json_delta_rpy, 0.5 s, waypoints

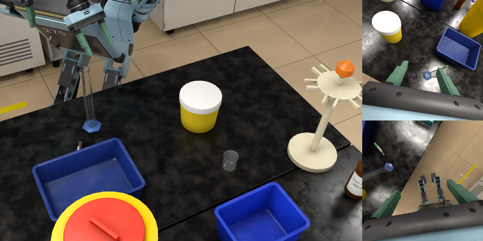R 431 25 348, 0 0 -100, 0 -100 0, 110. L 401 281 287, 30 55 -78, 88 -47 1, 68. Camera 1399 789 1101, -68 -16 -71, -28 96 5

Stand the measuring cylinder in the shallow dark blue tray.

{"right": {"position": {"x": 0.1, "y": -0.1, "z": 0.0}}, "left": {"position": {"x": 36.4, "y": -34.4, "z": 5.1}, "rotation": {"roll": 9.5, "pitch": -5.0, "yaw": -34.1}}}
